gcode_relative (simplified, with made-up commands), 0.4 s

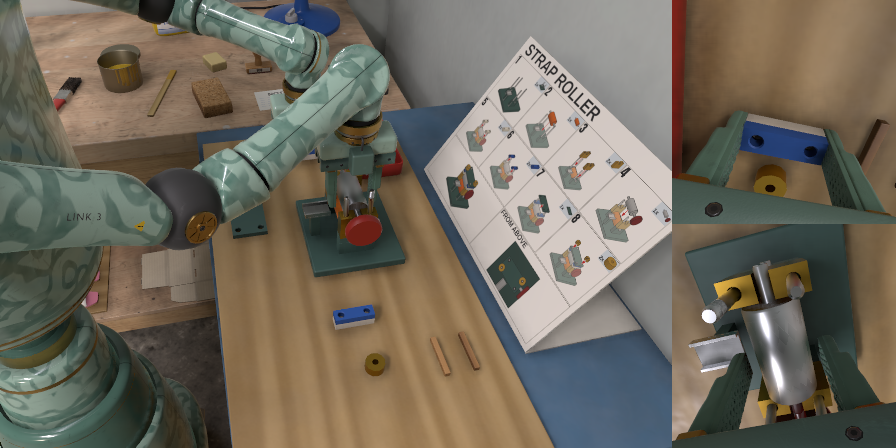R 524 18 103, 0 0 -100, 100 -1 0, 54. L 488 242 26, 0 0 -100, -100 1 0, 57. Base. Camera 330 -609 686, 19 69 -70, 97 -23 3

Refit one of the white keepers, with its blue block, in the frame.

T1 G91 G1 X-4.9 Y-24.0 Z66.8 A-0.2 B0.1 C0.0 S53.9
T2 G91 G1 X1.8 Y-8.7 Z73.3 A0.0 B0.0 C0.0 S45.9
